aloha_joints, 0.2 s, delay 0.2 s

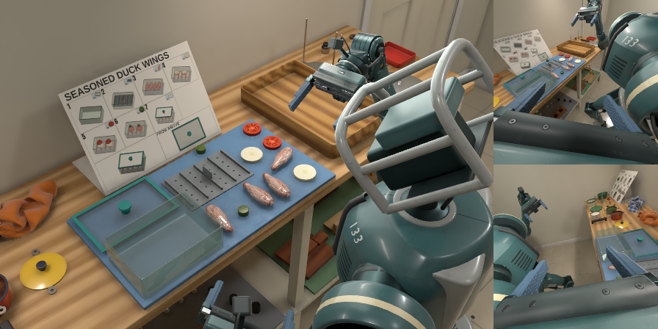R joints 21 55 35 130 -52 91 -10, 292 -241 1221, 27 88 -39, 94 -32 -6, 110. L joints -13 59 59 137 -38 85 -43, 236 238 1191, 19 -90 -39, -97 -10 -24, 110. Torso joints 405. Base. Camera 50 691 1921, 30 -69 -66, -92 -40 0
[-0.218, 1.025, 1.027, 2.386, -0.670, 1.487, -0.743, 1.00, 0.367, 0.967, 0.604, 2.264, -0.910, 1.586, -0.169, 1.00, 0.405, 0.000, 0.000, 0.000]

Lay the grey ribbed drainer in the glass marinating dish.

[-0.217, 1.028, 1.027, 2.389, -0.669, 1.482, -0.740, 1.00, 0.364, 0.963, 0.611, 2.262, -0.908, 1.591, -0.170, 1.00, 0.405, 0.028, 0.058, -0.004]
